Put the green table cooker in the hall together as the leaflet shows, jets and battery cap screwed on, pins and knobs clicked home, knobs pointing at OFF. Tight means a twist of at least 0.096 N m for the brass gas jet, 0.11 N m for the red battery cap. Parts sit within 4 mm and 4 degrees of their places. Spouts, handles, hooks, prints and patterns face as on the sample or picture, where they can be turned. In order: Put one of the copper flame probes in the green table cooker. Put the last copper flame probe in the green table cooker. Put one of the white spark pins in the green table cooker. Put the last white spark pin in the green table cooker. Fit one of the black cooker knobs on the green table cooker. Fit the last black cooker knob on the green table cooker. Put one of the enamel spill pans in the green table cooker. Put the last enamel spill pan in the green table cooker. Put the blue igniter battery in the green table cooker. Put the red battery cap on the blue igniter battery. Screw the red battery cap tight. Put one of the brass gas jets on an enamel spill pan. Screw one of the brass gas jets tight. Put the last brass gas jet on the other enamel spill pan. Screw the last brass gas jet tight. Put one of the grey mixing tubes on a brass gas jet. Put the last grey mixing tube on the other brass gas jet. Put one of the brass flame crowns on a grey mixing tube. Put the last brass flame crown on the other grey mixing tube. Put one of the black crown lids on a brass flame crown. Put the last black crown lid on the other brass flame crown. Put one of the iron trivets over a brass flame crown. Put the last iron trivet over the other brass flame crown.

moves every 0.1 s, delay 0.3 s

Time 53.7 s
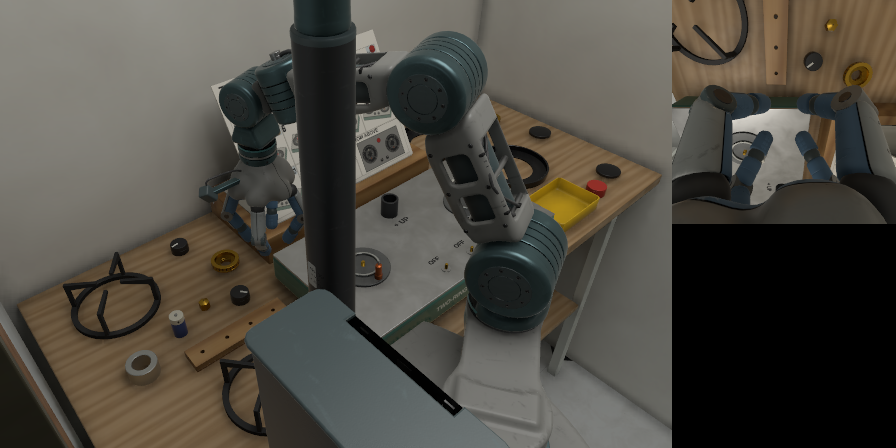C540 R466667441500600501507499600048t500466657i533500657m500533657r467500657e528580407

R449524535503501503500
R449524535503501503500
R450524536504500503500
R449524536504500503500
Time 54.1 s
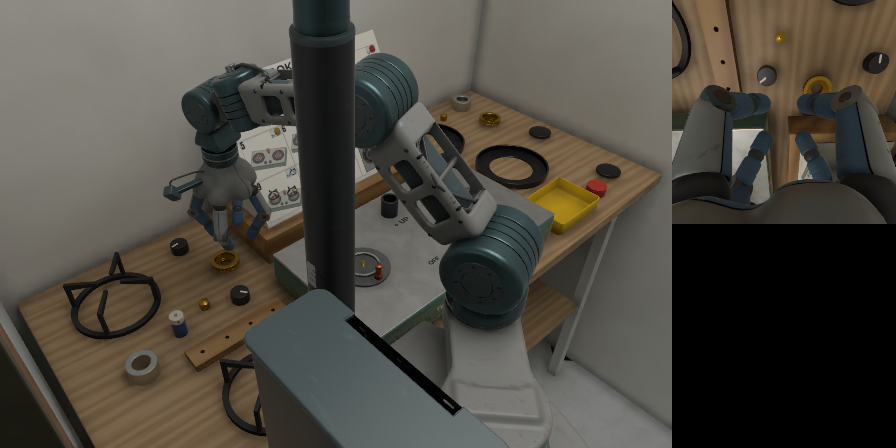C540 R446676455498600503508497600048t500466657i533500657m500533657r467500657e509591416

R450523535503501503500
R453522533503501503500
R463518526
R474512517503500502500
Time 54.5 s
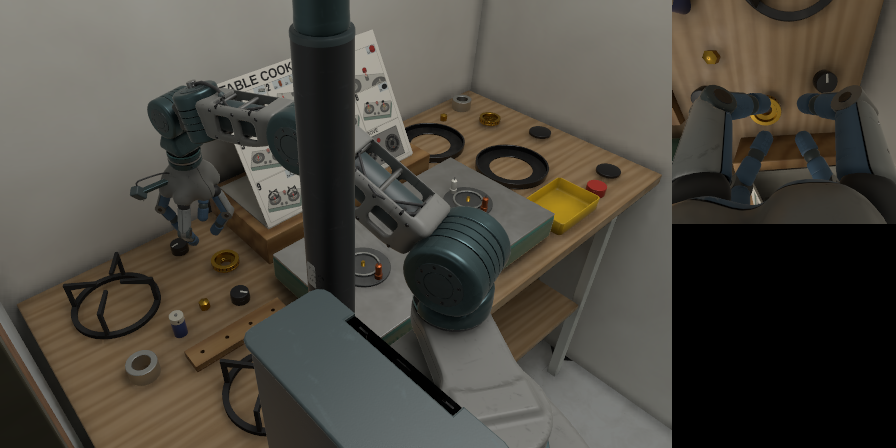C540 R425686470495600506509494599048t500466657i533500657m500533657r467500657e489607424

R487505509
hold
hold
hold
